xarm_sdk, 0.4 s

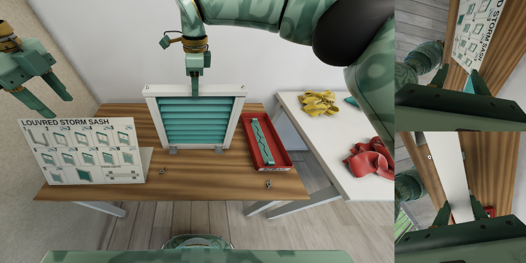R 567 6 1068, 0 0 -100, 100 0 0, 45. L 415 336 1122, 0 0 -100, 100 0 0, 53. Base. Head 0 50. Camera 163 0 1321, 64 0 -77, 0 -100 0
right.set_servo_cartesian([566.6, 6.0, 1068.4, -179.8, 0.2, 89.8])
right.set_gripper_position(352)
left.set_servo_cartesian([415.3, 335.7, 1121.6, -179.9, 0.1, 90.0])
left.set_gripper_position(411)
base.move(0.0, 0.0, 0.0)
head.move(-0.1, 50.0)

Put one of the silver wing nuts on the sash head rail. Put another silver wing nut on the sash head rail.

right.set_servo_cartesian([566.3, 6.2, 1064.1, -179.4, 0.2, 89.4])
right.set_gripper_position(498)
left.set_servo_cartesian([414.8, 335.6, 1121.8, -179.9, 0.1, 90.0])
base.move(0.0, 0.1, 0.0)
head.move(0.0, 50.0)
